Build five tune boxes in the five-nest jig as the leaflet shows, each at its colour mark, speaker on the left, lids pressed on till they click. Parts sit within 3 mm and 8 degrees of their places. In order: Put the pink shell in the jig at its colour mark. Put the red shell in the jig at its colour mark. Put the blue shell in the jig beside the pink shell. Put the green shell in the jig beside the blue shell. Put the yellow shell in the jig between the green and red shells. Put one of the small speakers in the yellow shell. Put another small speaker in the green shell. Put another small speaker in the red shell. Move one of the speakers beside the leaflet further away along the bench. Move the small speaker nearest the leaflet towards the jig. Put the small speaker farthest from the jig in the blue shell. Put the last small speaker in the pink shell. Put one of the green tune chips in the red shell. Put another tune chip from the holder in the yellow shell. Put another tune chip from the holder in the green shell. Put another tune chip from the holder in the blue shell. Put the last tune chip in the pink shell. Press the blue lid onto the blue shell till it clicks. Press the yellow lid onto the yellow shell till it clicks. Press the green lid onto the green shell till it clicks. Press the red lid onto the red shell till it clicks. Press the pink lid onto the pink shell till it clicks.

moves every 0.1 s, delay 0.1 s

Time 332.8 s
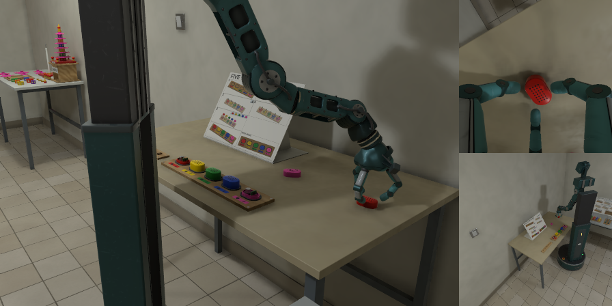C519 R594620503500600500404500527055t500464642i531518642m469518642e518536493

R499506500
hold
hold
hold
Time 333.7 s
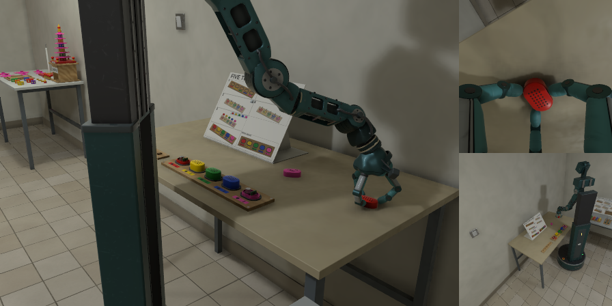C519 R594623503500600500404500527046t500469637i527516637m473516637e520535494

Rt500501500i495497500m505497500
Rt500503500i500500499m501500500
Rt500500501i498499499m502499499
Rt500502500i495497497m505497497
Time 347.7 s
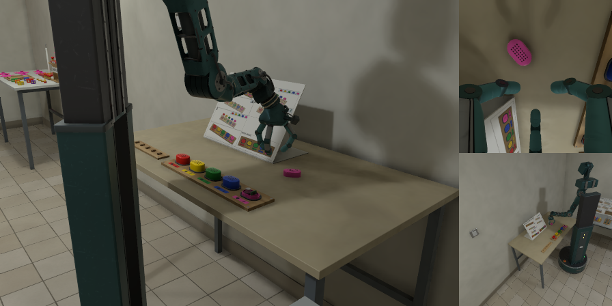C519 R536606563498600495402497483056t500464641i532518642m468518642e484539508

R528517488503493499500
R515516493503495499500
R505511497
hold
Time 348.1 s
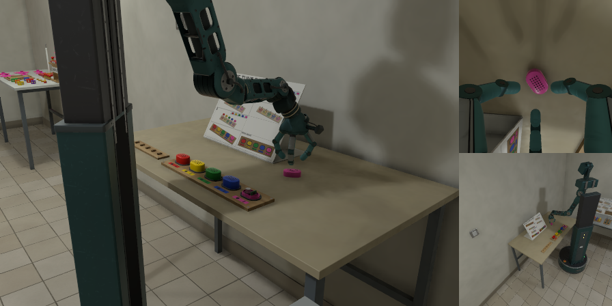C519 R550612558500600499404499472056t500464641i532518642m468518642e489539506

hold
hold
hold
R500505500
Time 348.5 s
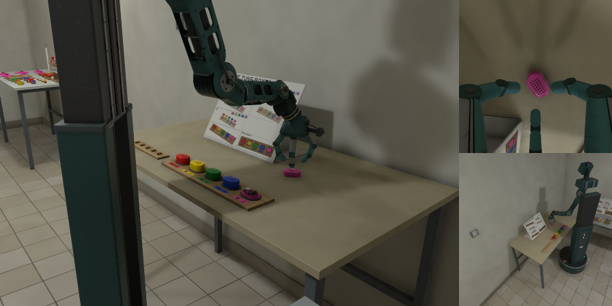C519 R550613557500600500404500471056t500464641i532518642m468518642e489539506

R500509501
R500512501
R500514501
R500514500
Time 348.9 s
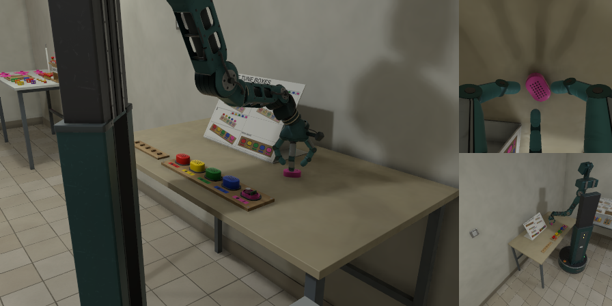C519 R550618558500600500404500471056t500464641i532518642m468518642e490538507

R500512500
R500509500
R500506500
hold
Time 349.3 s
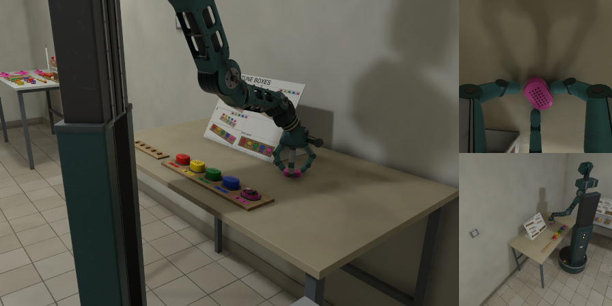C519 R550622558500600500404500471056t500464641i532518642m468518642e492537509

hold
hold
Rt500505495i496497495m505497495
hold
Ri496498496
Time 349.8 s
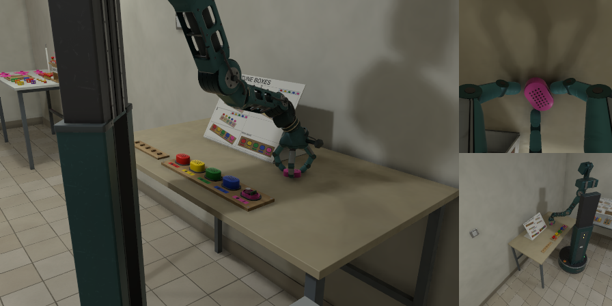C519 R550623558500600500404500471051t500466639i529517639m471517639e492537509

Ri496498498m504498498
Rm505497500
Rt500501500i495497500
Rt500503500i499500500m499500500
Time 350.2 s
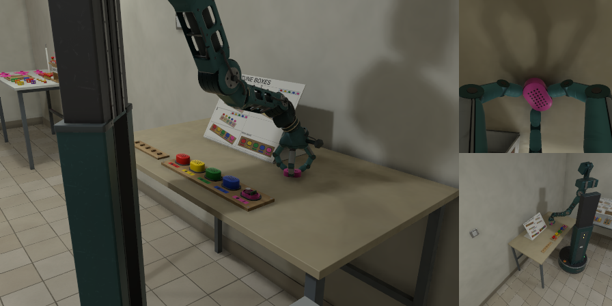C519 R550623558500600500404500471044t500468637i526515637m475514637e492537509

hold
Rt500501500i497498498m504498498
Rt500501499i493496496m508495496
Rt500503498i491495495m510494496
Rt500504498m508495496
hold
